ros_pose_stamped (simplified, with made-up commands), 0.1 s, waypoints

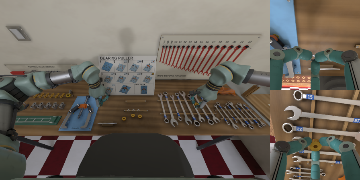R 440 -383 101, 0 0 -100, 92 -40 0, 20, tips 0 -16 146, 15 10 147, -16 11 146. L 468 212 86, 0 -1 -100, 52 -85 0, 9, tips 0 8 132, 13 -7 133, -12 -6 133. Base. Head 0 46. Camera 121 -1 566, 69 0 -73, 0 -100 0
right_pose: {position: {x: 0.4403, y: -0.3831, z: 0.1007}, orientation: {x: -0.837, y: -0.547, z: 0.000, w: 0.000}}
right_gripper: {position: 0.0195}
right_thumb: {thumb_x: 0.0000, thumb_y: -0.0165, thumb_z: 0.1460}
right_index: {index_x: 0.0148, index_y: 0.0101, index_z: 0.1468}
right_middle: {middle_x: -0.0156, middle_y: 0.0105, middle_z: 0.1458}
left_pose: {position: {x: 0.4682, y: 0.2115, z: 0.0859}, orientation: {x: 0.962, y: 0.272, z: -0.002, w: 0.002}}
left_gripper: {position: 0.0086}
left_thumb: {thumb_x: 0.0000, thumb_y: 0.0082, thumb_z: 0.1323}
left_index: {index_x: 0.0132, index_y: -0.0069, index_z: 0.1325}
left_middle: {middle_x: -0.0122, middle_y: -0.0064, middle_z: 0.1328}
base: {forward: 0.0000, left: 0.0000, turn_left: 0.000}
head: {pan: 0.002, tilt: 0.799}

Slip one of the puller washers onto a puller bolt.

right_pose: {position: {x: 0.4403, y: -0.3833, z: 0.1007}, orientation: {x: -0.838, y: -0.546, z: -0.003, w: -0.002}}
right_gripper: {position: 0.0042}
right_thumb: {thumb_x: -0.0010, thumb_y: -0.0085, thumb_z: 0.1426}
right_index: {index_x: 0.0003, index_y: 0.0027, index_z: 0.1392}
right_middle: {middle_x: 0.0015, middle_y: 0.0033, middle_z: 0.1369}
left_pose: {position: {x: 0.4735, y: 0.3014, z: 0.0817}, orientation: {x: 0.934, y: 0.357, z: -0.002, w: 0.002}}
left_gripper: {position: 0.0000}
left_thumb: {thumb_x: 0.0000, thumb_y: 0.0063, thumb_z: 0.1312}
left_index: {index_x: 0.0093, index_y: -0.0061, index_z: 0.1306}
left_middle: {middle_x: -0.0076, middle_y: -0.0043, middle_z: 0.1303}
base: {forward: -0.0001, left: 0.0001, turn_left: 0.000}
head: {pan: 0.008, tilt: 0.800}
